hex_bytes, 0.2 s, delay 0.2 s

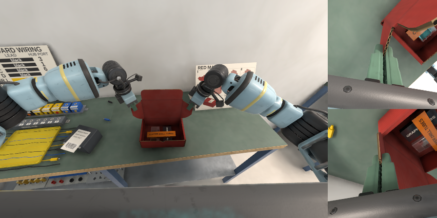R 132 408 423, -29 94 19, -51 2 -86, 2. L -149 407 416, 15 98 12, 54 2 -84, 2. Base. Head -1 45. Camera 589, 0 71 71, 100 0 0

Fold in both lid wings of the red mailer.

80785A8008C27DE9A7FF37FC859808875818633FFF800800800800800
